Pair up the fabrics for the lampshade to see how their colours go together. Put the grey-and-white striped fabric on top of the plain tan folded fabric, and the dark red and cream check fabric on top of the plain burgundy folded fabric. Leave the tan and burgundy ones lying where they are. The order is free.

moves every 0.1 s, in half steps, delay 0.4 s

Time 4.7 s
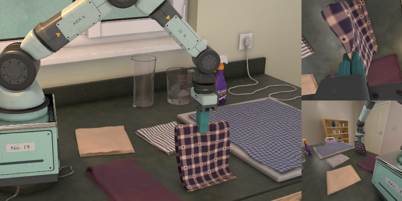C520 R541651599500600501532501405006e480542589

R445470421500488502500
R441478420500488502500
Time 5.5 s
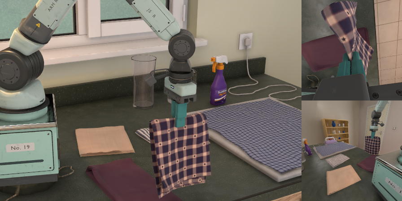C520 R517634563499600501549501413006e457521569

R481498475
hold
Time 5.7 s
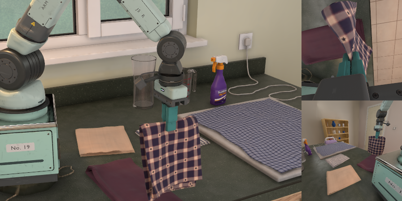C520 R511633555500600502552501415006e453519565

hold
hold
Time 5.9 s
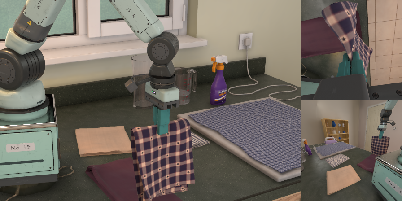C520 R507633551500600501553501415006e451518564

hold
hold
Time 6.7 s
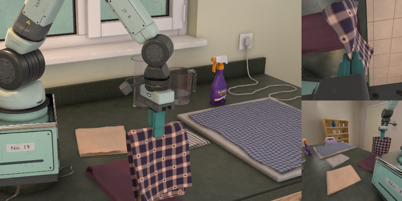C520 R504636551501600498554498416006e450517564

R462568560487500492500
R462566560487500492500
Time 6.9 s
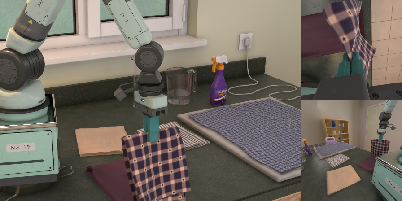C520 R500644559505600493554491416006e453518571

R462566562485500490500
R460568564485500490500
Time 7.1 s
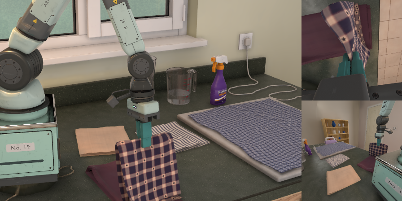C520 R495652566508599488553485417006e457520580

R460570566485498490500
R462570564485498490500
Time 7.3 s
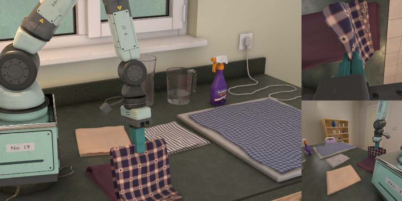C520 R492658571510598484553481417006e460522587

R463566558485500490500
R468560550487500492500
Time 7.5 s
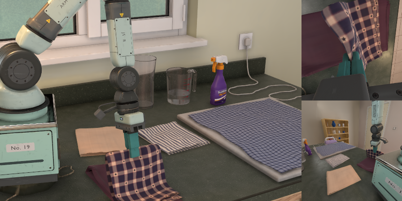C520 R487667579514596477552473419006e465532612

R475548541491500493500
R480538534491500495500
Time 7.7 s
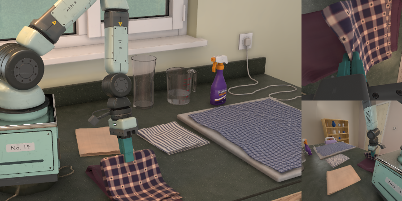C520 R483673584517595474551468420006e465537621

R487522521494498497500
R495508507
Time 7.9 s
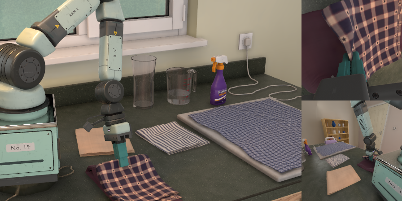C520 R479681591521592467550461422006e459553643

R498502500500500500500
hold
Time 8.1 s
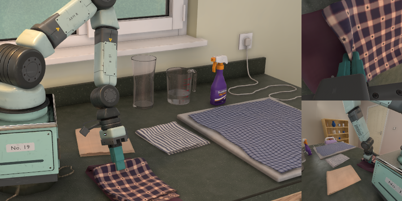C520 R477685595523590464548457424006e454559651

hold
R500498500500500500534
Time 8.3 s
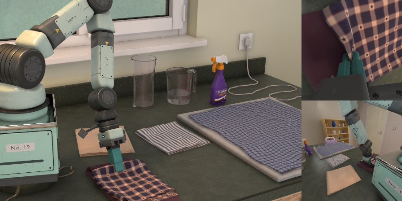C520 R476686596524590463549456424006e452561652

hold
R500500500
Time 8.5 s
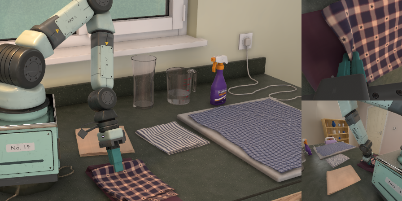C520 R476687596524590463549456424006e452561652

hold
hold
hold
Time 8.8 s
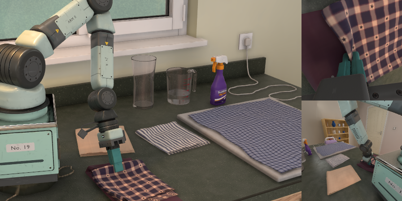C520 R476686596524590463548456424006e452561652

hold
hold
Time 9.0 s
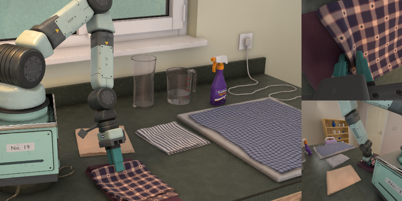C520 R476687596524590463549456424034e452561653

R496478516504500502500
R494456535507500505500
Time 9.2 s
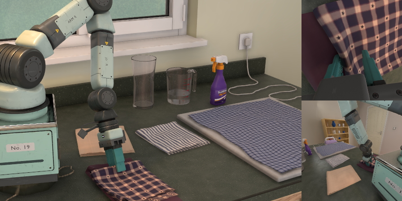C520 R476687596524590463549456424040e452561653

R501448559509500507500
R510448578509500507535
R517456591511500507500
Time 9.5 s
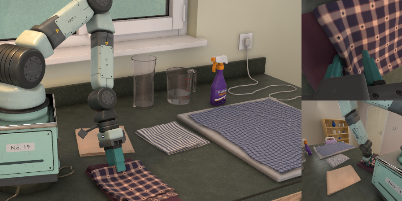C520 R476686596524590464549457424040e452561653

R522464595511500507500
R528474596513498510500
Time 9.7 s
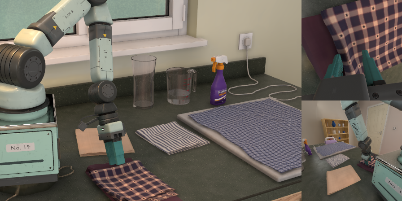C520 R475679603521592468550461422040e448549648

R530482596513498510500
R532488597513500508500
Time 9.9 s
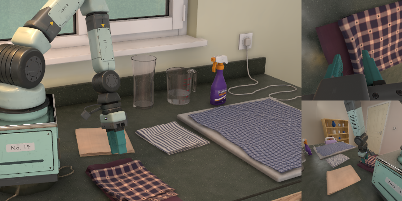C520 R477675610519593470551464421041e445545647

R534492599515500508500
R536496601515498510500
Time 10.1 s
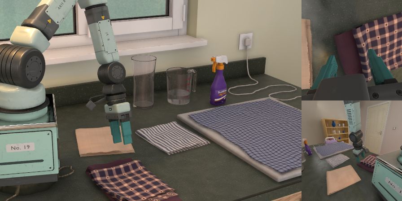C520 R479671621516595474552470420070e442540644

R538500599513498510500
R538504597513500508500
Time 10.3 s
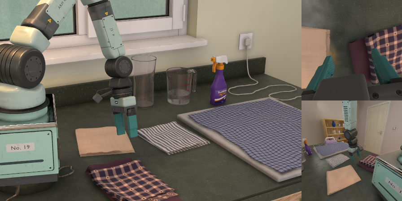C520 R483669634512597480553477419075e443538641

R536508597513500508500
R537514595513498508500
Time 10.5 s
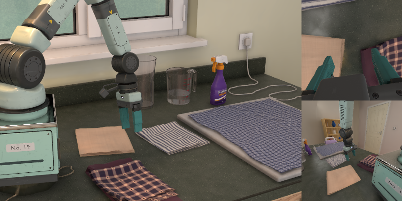C520 R486669642510598484554481418075e445538641

R537520595511498505500
R539526594509498505500
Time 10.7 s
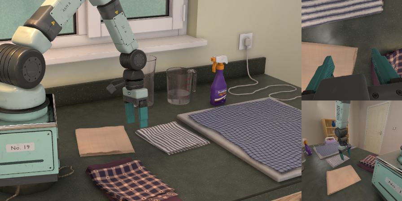C520 R491669656506599490555488417075e450542641

R537532589508500503500
R536542585506500503500
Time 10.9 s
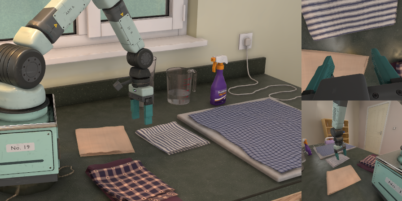C520 R494670664503600493556493417075e452544642

R531546572
R524548553
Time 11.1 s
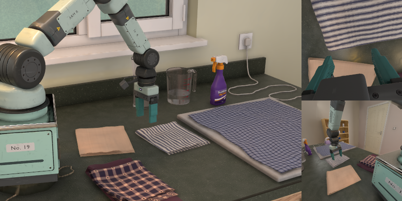C520 R498672674501600497556497417075e455549644

R514542534
R506524515
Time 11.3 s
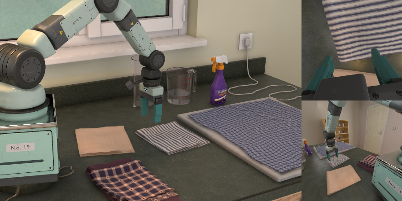C520 R502676684500600499556500417075e458557646

hold
hold
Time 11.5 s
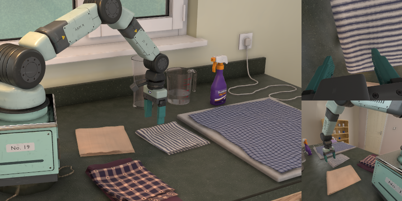C520 R506683692499600500557500418075e461570651

R500500500
R500502500
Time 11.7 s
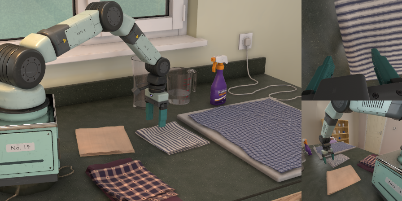C520 R507685694499600500557500418075e461573651

R500518500500500498500
R500532502
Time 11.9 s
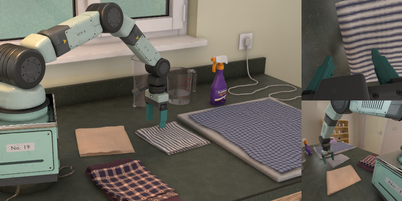C520 R507686694499600500557500418075e461574652

R500534500
R500526500
R500516500
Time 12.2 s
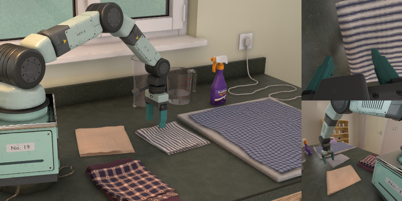C520 R507686694499600500557500418075e461574652

hold
hold
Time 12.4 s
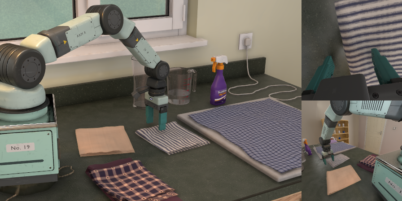C520 R506690694500600500557500418075e462578652

R496514501502498500460
R496514503504498500460
